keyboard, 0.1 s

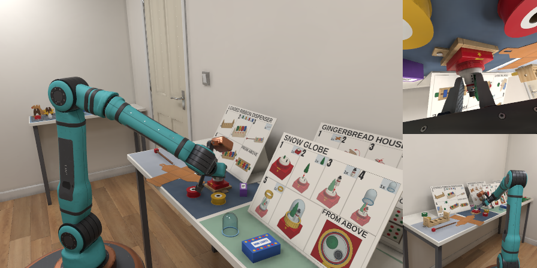R 44 486 1131, 28 60 75, -94 0 35, 22. Camera 1366, -1 26 96, 100 4 0

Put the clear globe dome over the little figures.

> a2 r10 s7
